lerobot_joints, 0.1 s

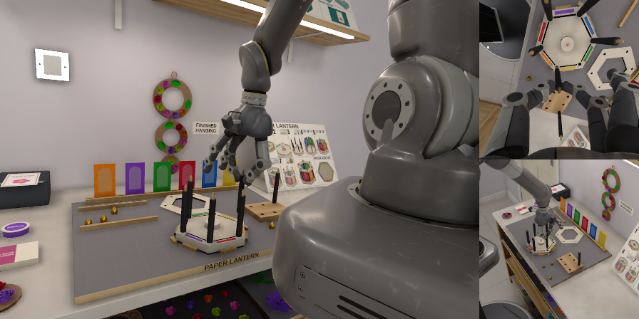R joints 39 12 16 131 -15 41 -30, 430 -159 164, 5 0 -100, 100 -1 5, 9, tips 0 -18 175, 30 96 176, 0 14 177, -30 95 176. Torso joints 768. Base. Camera 38 386 351, 58 -78 -21, -78 -61 10
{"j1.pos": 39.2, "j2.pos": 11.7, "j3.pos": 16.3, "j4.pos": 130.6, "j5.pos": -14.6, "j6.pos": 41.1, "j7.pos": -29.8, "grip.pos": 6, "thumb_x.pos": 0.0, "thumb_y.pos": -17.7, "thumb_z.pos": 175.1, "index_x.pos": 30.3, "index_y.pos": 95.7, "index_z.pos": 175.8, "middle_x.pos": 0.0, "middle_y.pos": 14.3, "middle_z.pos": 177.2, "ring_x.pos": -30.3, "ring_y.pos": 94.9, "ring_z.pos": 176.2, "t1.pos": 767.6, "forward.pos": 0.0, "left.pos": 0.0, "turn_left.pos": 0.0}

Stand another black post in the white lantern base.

{"j1.pos": 39.2, "j2.pos": 11.9, "j3.pos": 16.3, "j4.pos": 130.6, "j5.pos": -14.6, "j6.pos": 40.9, "j7.pos": -29.8, "grip.pos": 0, "thumb_x.pos": 0.0, "thumb_y.pos": -10.0, "thumb_z.pos": 171.6, "index_x.pos": 30.3, "index_y.pos": 95.2, "index_z.pos": 176.0, "middle_x.pos": 0.0, "middle_y.pos": 2.1, "middle_z.pos": 171.8, "ring_x.pos": -30.3, "ring_y.pos": 94.7, "ring_z.pos": 176.3, "t1.pos": 767.6, "forward.pos": 0.0, "left.pos": 0.0, "turn_left.pos": 0.0}
